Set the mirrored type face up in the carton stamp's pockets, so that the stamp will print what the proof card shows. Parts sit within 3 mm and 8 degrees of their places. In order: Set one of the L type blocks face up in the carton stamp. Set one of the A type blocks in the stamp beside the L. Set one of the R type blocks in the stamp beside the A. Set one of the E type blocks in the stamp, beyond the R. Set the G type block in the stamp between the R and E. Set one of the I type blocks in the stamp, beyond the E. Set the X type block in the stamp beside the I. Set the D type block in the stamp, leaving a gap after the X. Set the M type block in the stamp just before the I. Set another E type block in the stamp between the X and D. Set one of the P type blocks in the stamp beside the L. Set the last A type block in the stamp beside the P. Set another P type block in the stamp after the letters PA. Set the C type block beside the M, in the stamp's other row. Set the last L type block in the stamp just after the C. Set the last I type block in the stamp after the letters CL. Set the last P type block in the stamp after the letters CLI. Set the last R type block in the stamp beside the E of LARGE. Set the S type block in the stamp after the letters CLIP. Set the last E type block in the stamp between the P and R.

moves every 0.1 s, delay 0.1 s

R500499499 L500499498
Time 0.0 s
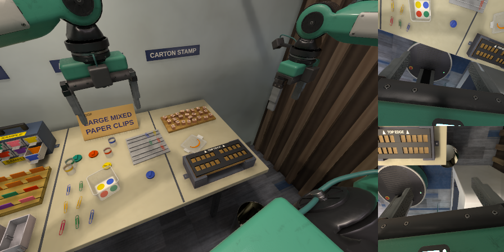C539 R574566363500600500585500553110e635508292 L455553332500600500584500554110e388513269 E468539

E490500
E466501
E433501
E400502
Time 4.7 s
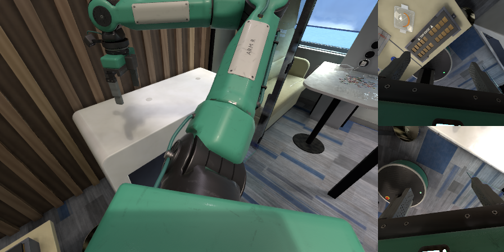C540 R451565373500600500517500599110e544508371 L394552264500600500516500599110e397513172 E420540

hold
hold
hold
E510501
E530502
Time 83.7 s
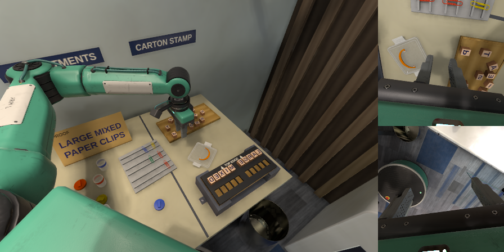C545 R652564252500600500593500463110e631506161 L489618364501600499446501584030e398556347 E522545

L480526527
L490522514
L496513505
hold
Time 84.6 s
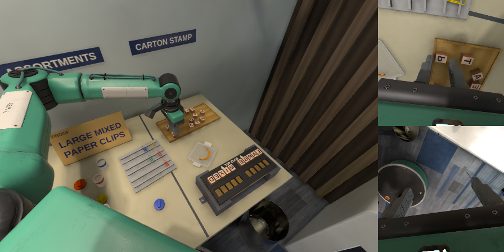C545 R652563252500600500593500463110e631506161 L483627372500600499445501584030e395559345 E522545

L500510499
L500508499
L499506499
L499503500500500500470
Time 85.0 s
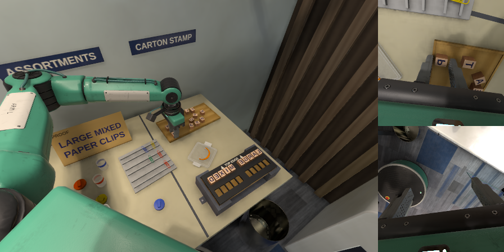C545 R652563252500600500593500463110e631506161 L483631372499600500445500583030e396561346 E522545

hold
hold
hold
L499498499
L499488499
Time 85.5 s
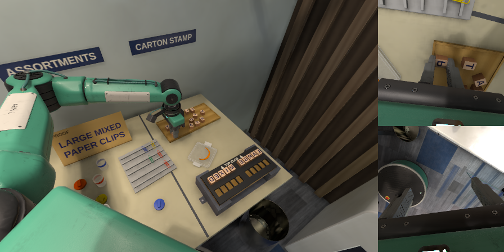C545 R652563252500600500593500463110e631506161 L483631372499600500445500583021e396561346 E522545

L501477499500498500500
L507472497500492500500
L514472492500485500500e510487506
L526475486500472500500
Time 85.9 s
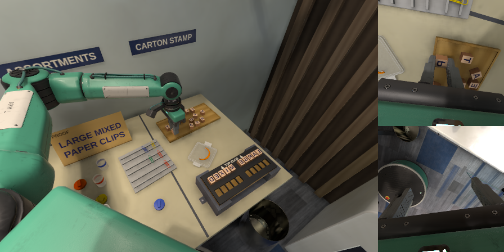C545 R652563252500600500593500463110e631506161 L485623371499600500438500579021e398557347 E522545

L536478481500461500500
L543482478500454500500
L545486477500451500500e541495516
L545489477500449500500e544494514
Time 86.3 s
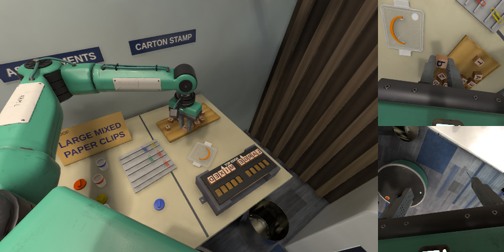C545 R652563252500600500593500463110e631506161 L501614364499600500405499533021e412554353 E522545

L545491477500449500500e543494512
L545493477500449499500
L546493477500449499500
L546494477500449500500
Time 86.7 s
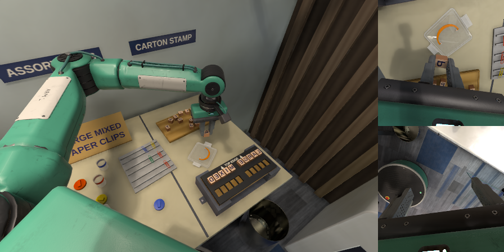C545 R652563252499600500593500463110e631506161 L521611354500600500408500460021e431552357 E522545

L546496477500450500500e551496503
L546497476500449499500e550495500
Re501499502 L545498476500449499500
L545499476500449499500
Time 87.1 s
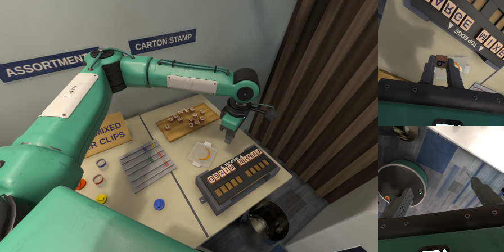C545 R651562252499600500593500463110e631505161 L541608345500600500459500409021e452549358 E522545

L545499478500450500500
L543503478500453500500
L540504480500457499500
L529506484500468499500
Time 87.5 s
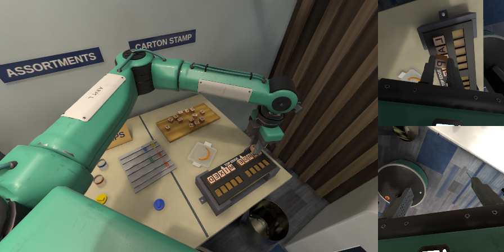C545 R651564252500600500593500463110e631506161 L560610336499600500528500404021e472551354 E522545

L518507490500480499500
L508504495500490499500
hold
hold
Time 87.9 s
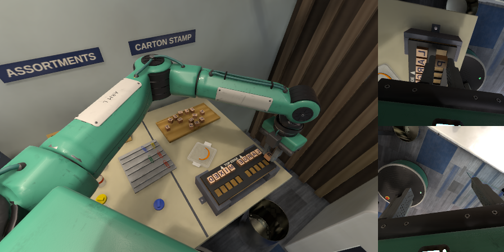C545 R651563252500600500593500463110e631506161 L567613332500600500552500415021e477553353 E522545

L499499500
L499500500
L499505500
L499510499
L499511499
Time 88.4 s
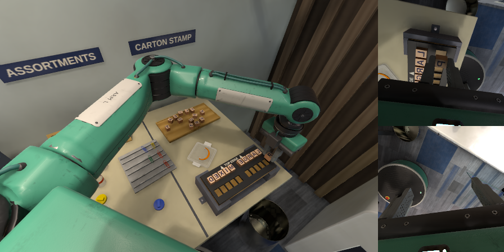C545 R651563252499600500593500463110e631506161 L567614332500600500552500415021e477554353 E522545

L499510499
L499510500
L499511500
L499510500
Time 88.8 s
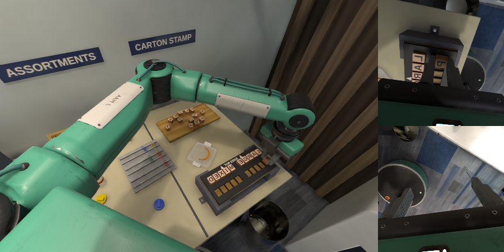C545 R651563252499600500593500463110e631506161 L567619332500600500552500415021e477557353 E522545

L499510499
L499508500
Le502502499
Re501500501
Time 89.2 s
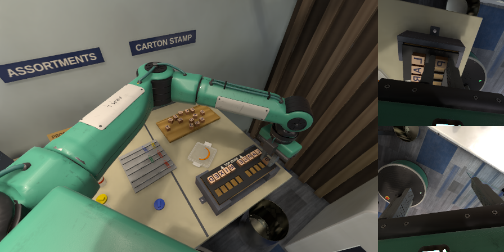C545 R651564252500600500593500463110e631506162 L568621333500600500552500415021e478558353 E522545

L499508500500500500500
hold
hold
L499504500e503499499
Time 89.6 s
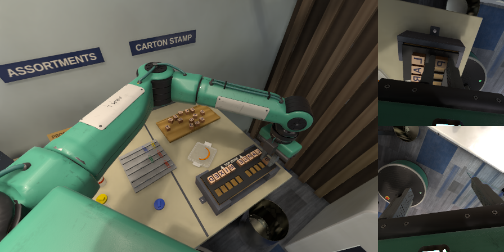C545 R652564252500600500593500463110e631506162 L568620333500600500552500415021e478558353 E522545

L499500500500500500512
L499499500
hold
hold
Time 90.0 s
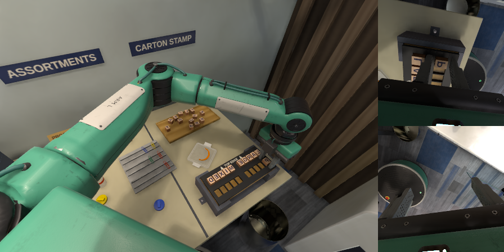C545 R651565252499600500593500463110e631506161 L567621332500600500552500415033e477558353 E522545

L499497499
L499489499
L497479501
L487474508500498500500
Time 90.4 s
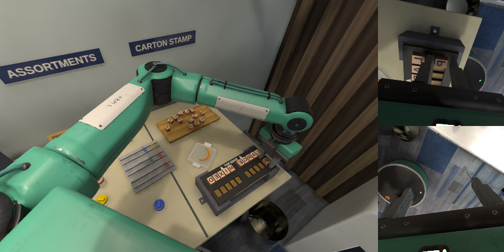C545 R651564252499600500593500463110e631506161 L567618332500600500552500414033e477556353 E522545

L475475517500496500497
L460482527500493500500e459490511
L449489534500491500500e449492511
L444495538500489501500e443496509
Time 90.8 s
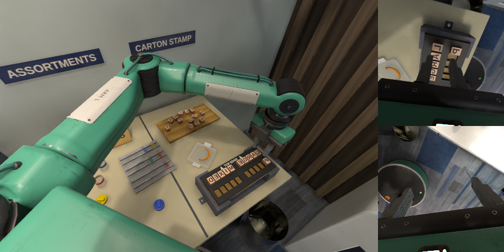C545 R651564252499600500593500463110e631506161 L555610341500600500558500419030e460551357 E522545

L444498538500489501500e445498505
L444500539500489500500
L444503538500488500500
L444505539500488501500
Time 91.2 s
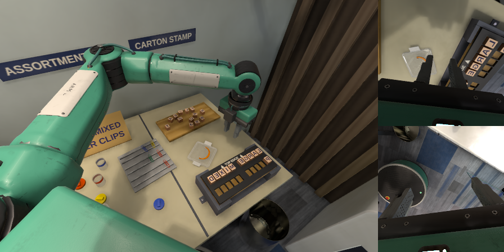C545 R651562252499600500593500463110e630506161 L532607357500600500571500429030e435549358 E522545

L445507538500488501500e451503494
L445508538500488500500e453502491
L445510538500489500500e455504489
L445514538500489501500e459509488
